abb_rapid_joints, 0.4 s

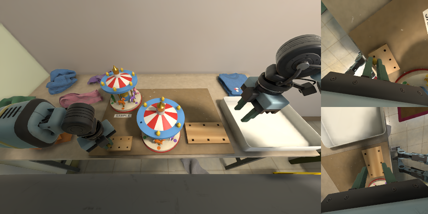R joints 136 65 -105 124 -80 89 -33, 403 -299 213, 0 0 -100, -100 -1 0, 43. L joints 98 59 -92 135 73 -84 -57, 341 230 65, 0 -1 -100, 71 -70 0, 14. Torso joints 431. Base. Head 0 51. Camera 176 0 534, 62 0 -78, 0 -100 0
T_ROB_R: MoveAbsJ [135.8,65.1,-104.7,123.8,-79.6,89.5,-33.2], vmax, fine, tool0;
T_ROB_R: g_MoveTo 42.6;
T_ROB_L: MoveAbsJ [98.0,59.1,-92.1,135.2,73.3,-84.4,-57.3], vmax, fine, tool0;
T_ROB_L: g_MoveTo 13.5;
Set_torso [430.8];
Set_base [0.0,0.0,0.0];
Set_head [0.0,51.5];

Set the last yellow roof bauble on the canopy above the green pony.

T_ROB_R: MoveAbsJ [135.7,65.1,-104.8,123.8,-79.6,89.4,-33.3], vmax, fine, tool0;
T_ROB_L: MoveAbsJ [105.7,50.3,-84.6,133.9,86.0,-92.5,-33.5], vmax, fine, tool0;
T_ROB_L: g_MoveTo 0.0;
